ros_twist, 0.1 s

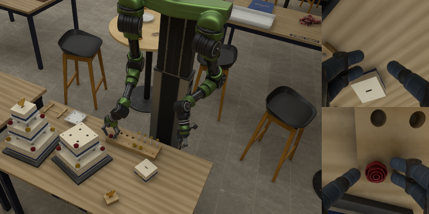R 271 -256 776, 7 1 -100, -14 99 0, 38, tips 0 -28 145, 12 27 146, -12 27 147. L 271 228 950, 0 -1 -100, 74 68 -1, 30, tips 0 24 145, 12 -23 146, -12 -23 147. Base. Camera 1471 528 2293, -70 -26 -66, -41 91 7

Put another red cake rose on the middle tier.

right_twist: {linear: {x: 0.000, y: 0.000, z: 0.000}, angular: {x: 0.00, y: 0.00, z: 0.00}}
right_gripper: {position: 0.038}
right_thumb: {thumb_x: 0.000, thumb_y: 0.000, thumb_z: 0.000}
right_index: {index_x: 0.000, index_y: 0.000, index_z: 0.000}
right_middle: {middle_x: 0.000, middle_y: 0.000, middle_z: 0.000}
left_twist: {linear: {x: 0.000, y: 0.000, z: 0.000}, angular: {x: 0.00, y: 0.00, z: 0.00}}
left_gripper: {position: 0.030}
left_thumb: {thumb_x: 0.000, thumb_y: 0.000, thumb_z: 0.000}
left_index: {index_x: 0.000, index_y: 0.000, index_z: 0.000}
left_middle: {middle_x: 0.000, middle_y: 0.000, middle_z: 0.000}
cmd_vel: {linear: {x: 0.000, y: 0.000}, angular: {z: 0.00}}
